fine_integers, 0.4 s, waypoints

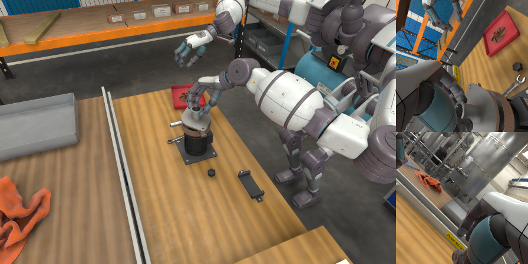R 730 -300 957, 45 -8 -89, 88 20 43, 27, tips 21 34 153, 29 81 154, 5 82 155. L 782 0 926, 49 5 -87, -21 98 -6, 31, tips 23 -33 153, 30 -82 154, 6 -86 155. Base. Camera 1071 723 1528, -27 -68 -68, -93 36 2
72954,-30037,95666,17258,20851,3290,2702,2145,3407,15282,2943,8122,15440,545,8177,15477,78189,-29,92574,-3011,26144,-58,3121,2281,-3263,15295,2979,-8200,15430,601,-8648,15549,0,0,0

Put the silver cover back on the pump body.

72869,-30017,95728,17254,20843,3288,2698,2149,3418,15283,2940,8165,15443,547,8184,15473,78073,29,92351,-2983,26133,-159,1624,2257,-6551,14111,2899,-6186,14791,608,-7048,14933,-6,-2,-3
